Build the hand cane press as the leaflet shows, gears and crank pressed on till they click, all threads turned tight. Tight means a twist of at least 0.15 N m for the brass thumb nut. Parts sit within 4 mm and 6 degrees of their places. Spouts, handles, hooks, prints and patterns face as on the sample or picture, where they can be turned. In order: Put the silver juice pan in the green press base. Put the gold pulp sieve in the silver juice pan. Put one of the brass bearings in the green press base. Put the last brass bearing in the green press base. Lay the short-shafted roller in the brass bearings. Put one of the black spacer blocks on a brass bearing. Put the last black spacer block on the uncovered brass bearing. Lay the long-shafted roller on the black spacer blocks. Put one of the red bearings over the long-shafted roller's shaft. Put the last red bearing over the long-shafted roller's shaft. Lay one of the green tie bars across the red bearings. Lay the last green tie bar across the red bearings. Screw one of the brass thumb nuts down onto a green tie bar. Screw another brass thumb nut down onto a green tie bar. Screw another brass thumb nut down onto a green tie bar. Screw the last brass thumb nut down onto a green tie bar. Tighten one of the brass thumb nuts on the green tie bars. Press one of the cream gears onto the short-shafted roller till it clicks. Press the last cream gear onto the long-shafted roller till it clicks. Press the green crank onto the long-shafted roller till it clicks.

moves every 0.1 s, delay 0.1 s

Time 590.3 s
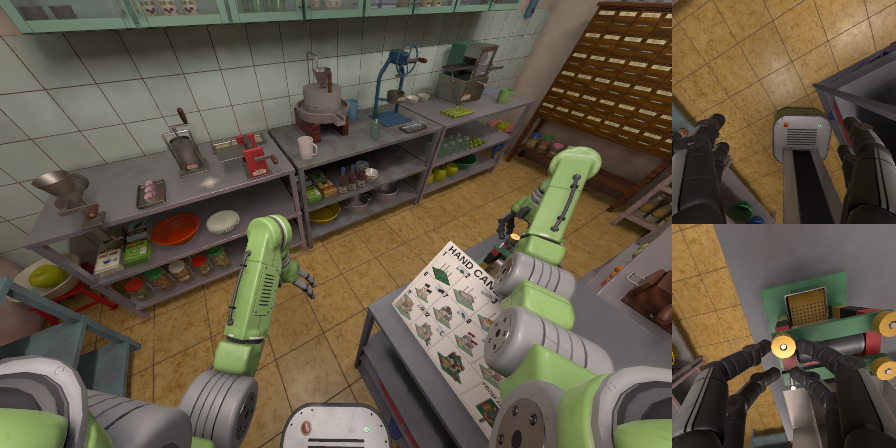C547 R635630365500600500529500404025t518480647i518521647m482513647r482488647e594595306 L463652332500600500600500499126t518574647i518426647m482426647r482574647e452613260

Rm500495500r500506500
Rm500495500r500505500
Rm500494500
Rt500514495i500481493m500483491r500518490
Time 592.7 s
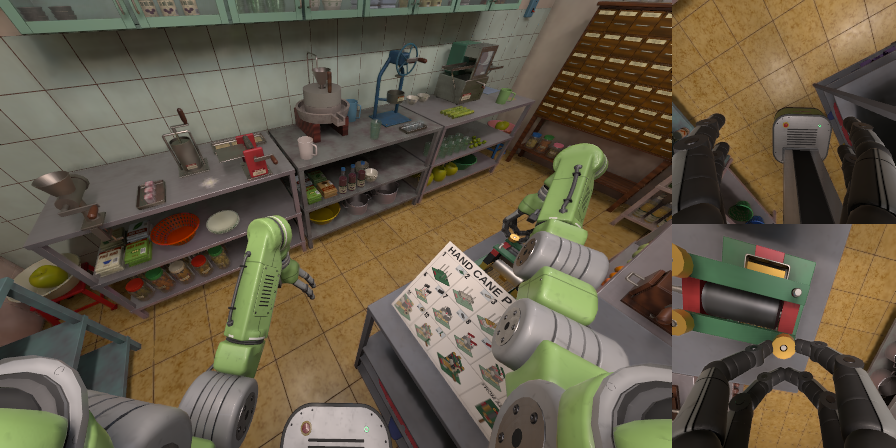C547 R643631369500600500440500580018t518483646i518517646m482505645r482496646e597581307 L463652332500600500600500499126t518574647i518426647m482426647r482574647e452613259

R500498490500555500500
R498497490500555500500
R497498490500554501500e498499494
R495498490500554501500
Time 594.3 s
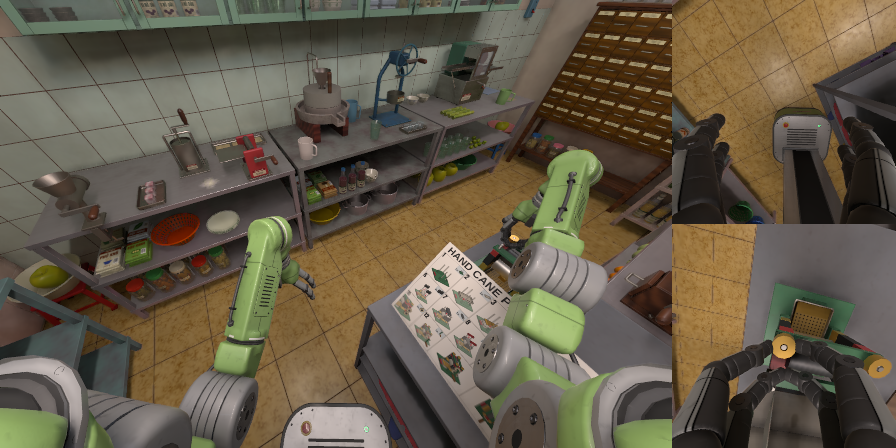C547 R636632363500600500565500424018t518483646i518517646m482505645r482496646e591581301 L463653332500600500600500499126t518574647i518426647m482426647r482574647e452614259

hold
hold
R499497498500500500500
hold
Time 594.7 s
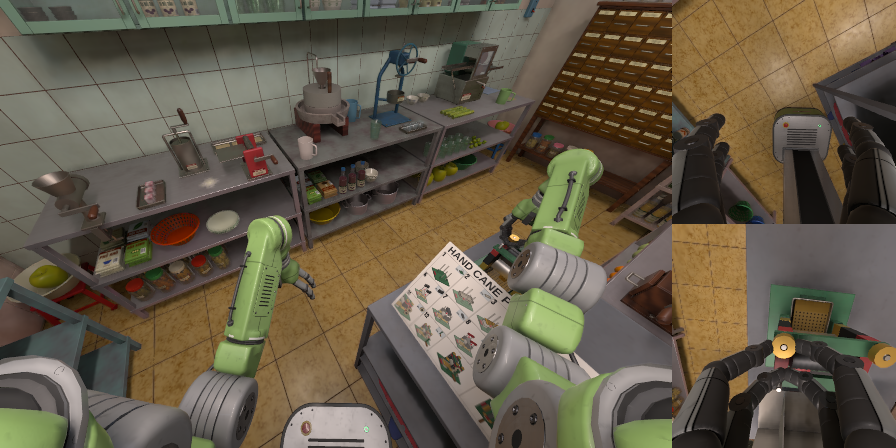C547 R635631363500600500558500418018t518483646i518517646m482505645r482496646e591581301 L463652332500600500600500499126t518574647i518426647m482426647r482574647e452614259

hold
Rt500525487i499464480m500467477r500534475
R499498498500499500500t500509497i500486495m500488494r500513494
R499498498500497500500t500499500i500500501m500501500r500500501
R499498497500495499500t500499500i500501500r500499500
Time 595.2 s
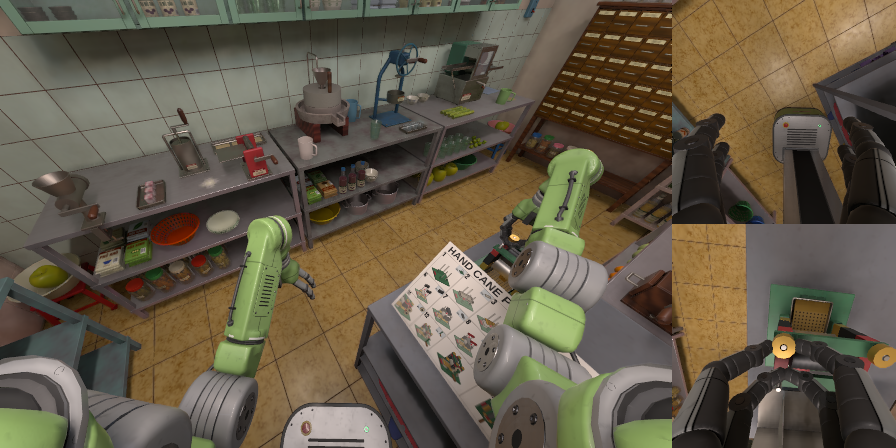C547 R636631363499600500559500419020t518482646i518518646m482506646r482496646e591581301 L463652332500600500600500499126t518574647i518426647m482426647r482574647e452614259

R500498497501488499500t500499499i500501499m500501499r500498499
R501499498500478500500t500499499i500502499m500501499r500498499
R504499499500466500500t500495500i500505500m500506500r500494500
R506498502500456500500t500491500i500510500m500516501r500485500
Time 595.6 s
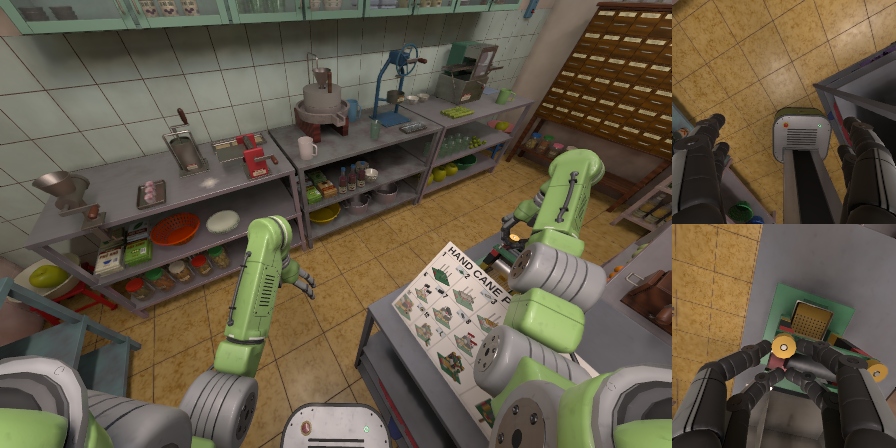C547 R637631363500600500577500436026t518479646i518521646m482509645r482493646e591582301 L463652332500600500600500499126t518574647i518426647m482426647r482574647e452614260

R506499505500449500500t500493500m500515501r500483500
R504499506500445500500t500498500i500503500
R501499504501444500500t500502500i500498500m500505500
R499498502501443500500i500496500
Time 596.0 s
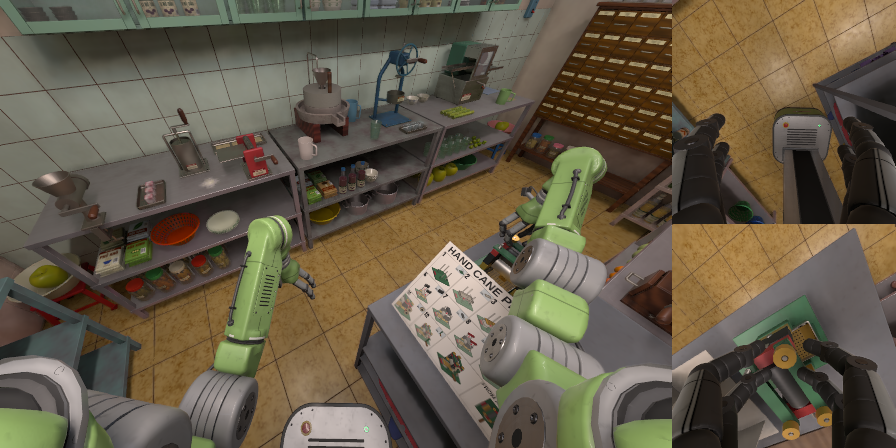C547 R639631365500600500600500507040t518472646i518529646m482524646r482476646e594582304 L463652332500600500600500499126t518574647i518426647m482426647r482574647e452614260

R499498500500444499500
R498499499500444499500
R498499499500444500500
R499499499500444500500
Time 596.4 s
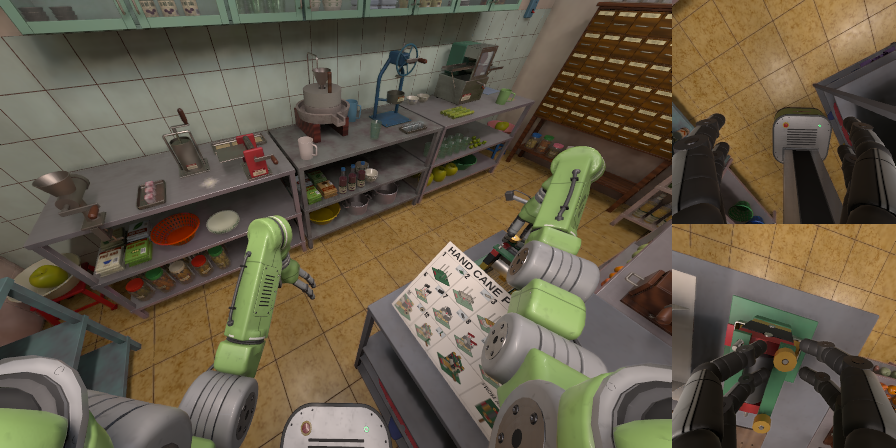C547 R639631366500600500561500579035t518474646i518525646m482525646r482475646e594585305 L463652332500600500600500499126t518574647i518426647m482426647r482574647e452614260

R499498499500444500500
R499499498500444500500
R499499498500444500500
R499499499500444500500
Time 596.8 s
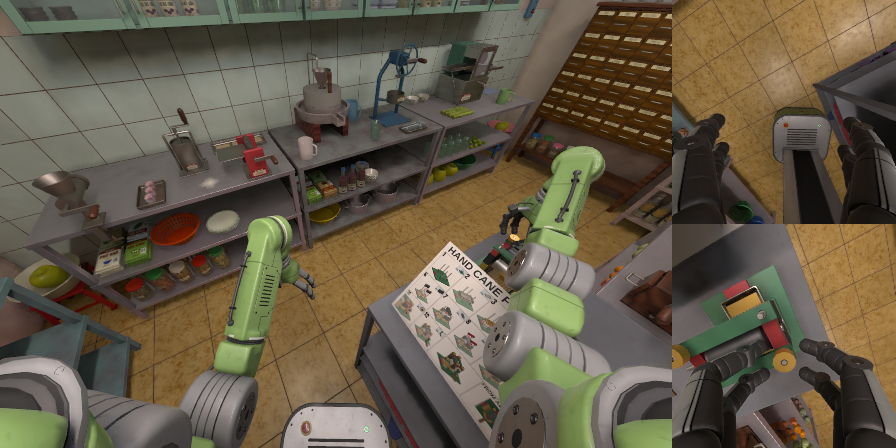C547 R639631366500600500482500598035t518474646i518525646m482525646r482475646e595587305 L463652332500600500600500499126t518574647i518426647m482426647r482574647e452614260

R498498499500444500500
R498498499500443500500
R498499498500443499500
R499499498501444499500
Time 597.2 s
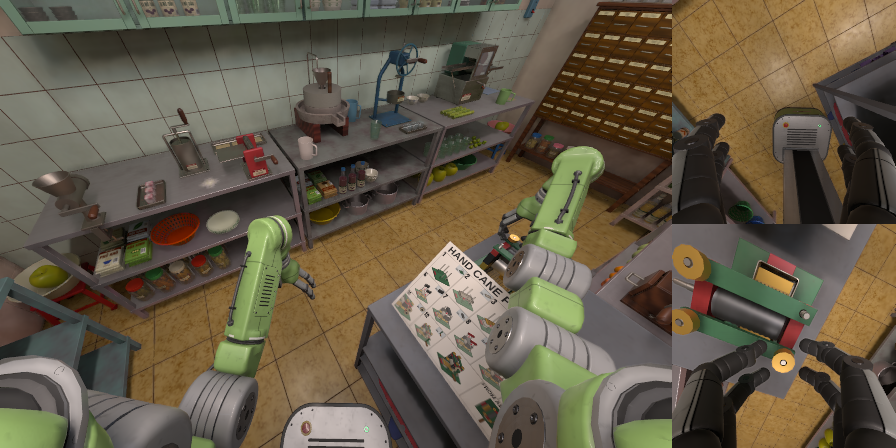C547 R639631366500600500414500552035t518474646i518525646m482525646r482475646e595589306 L463652332500600500600500499126t518574647i518426647m482426647r482574647e452614260

R499499499500444500500
R499498499500444500500
R498498499500444500500
R498499498500444499500
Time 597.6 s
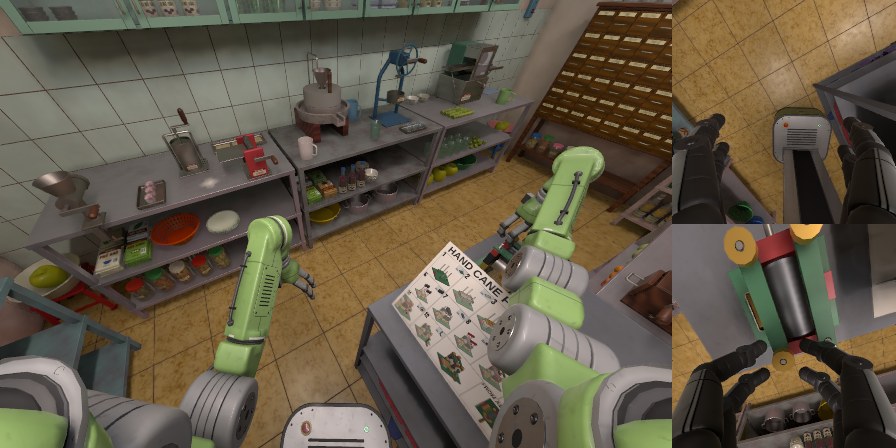C547 R639631366500600500404500471035t518474646i518525646m482525646r482475646e595590306 L463652332500600500600500499126t518574647i518426647m482426647r482574647e452614260

R498498499500444499500
R497499499500444500500
R493498499500444500500
R490499498500445500500
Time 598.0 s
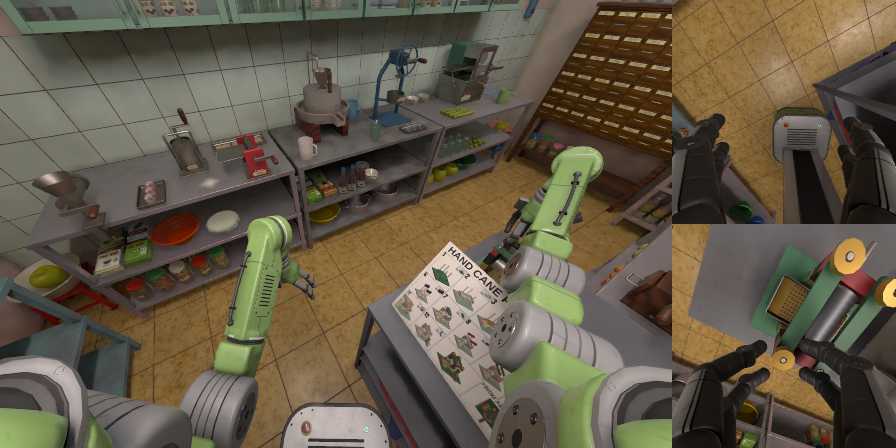C547 R639631366500600500457500410035t518474646i518525646m482525646r482475646e595591307 L463652332500600500600500499126t518574647i518426647m482426647r482574647e452614260

R491499495500450500500
R493499493500455500500
R495498493500463500500
R497498494500470500500
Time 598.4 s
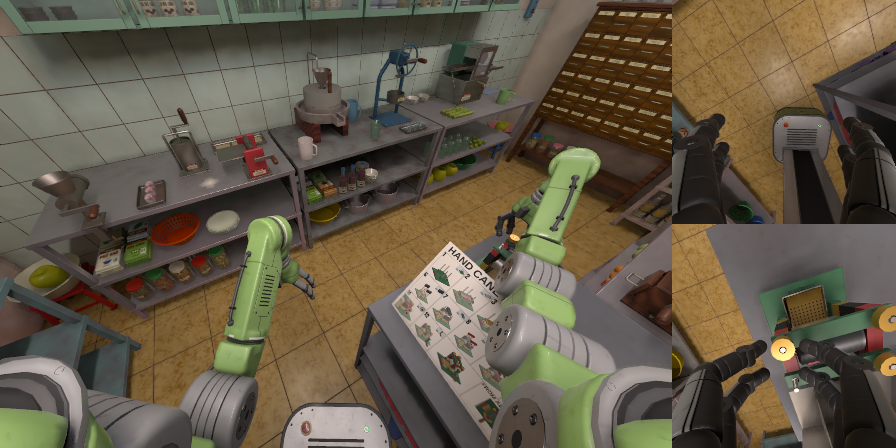C547 R636631365500600500528500404035t518474646i518525646m482525646r482475646e594595306 L463652332500600500600500499126t518574647i518426647m482426647r482574647e452614260

R498499496500481500500
R499499497500492500500
hold
R498498498
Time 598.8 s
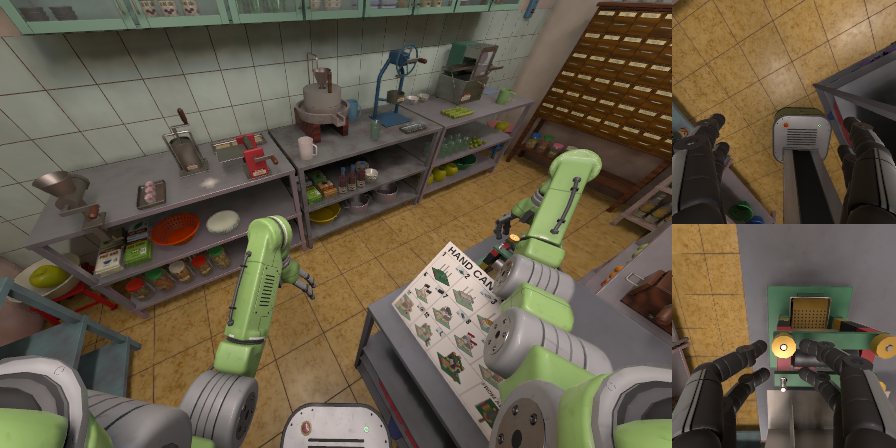C547 R636631364500600500550500413035t518474646i518525646m482525646r482475646e594596305 L463652332500600500600500499126t518574647i518426647m482426647r482574647e452614260

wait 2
Rt500499500
Rt500503500i500496500m500495500r500504500
hold
Rt500503500i500496500r500504500
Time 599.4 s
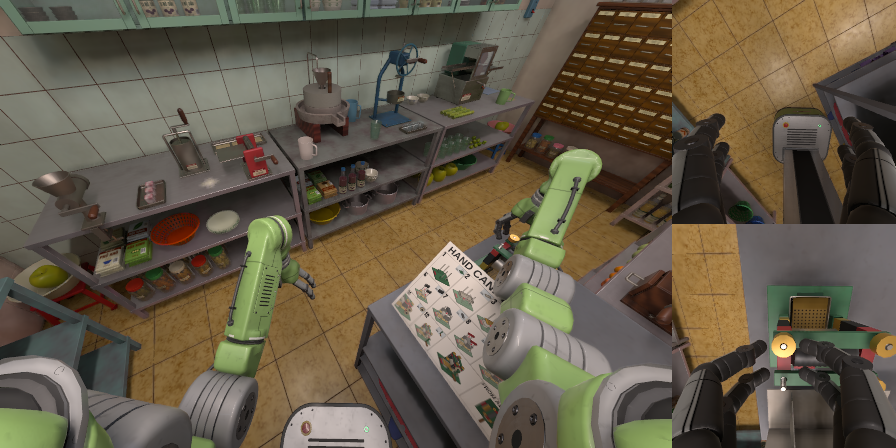C547 R635631364500600500549500413034t518474646i518524646m482524646r482476646e593596305 L463652332500600500600500499126t518574647i518426647m482426647r482574647e452614260

Rt500503500i500496500m500495500r500504500
Rt500503500i500496500r500504500
Rt500503500i500496500m500495500r500504500
Rt500503501i500501500m500495500r500504500
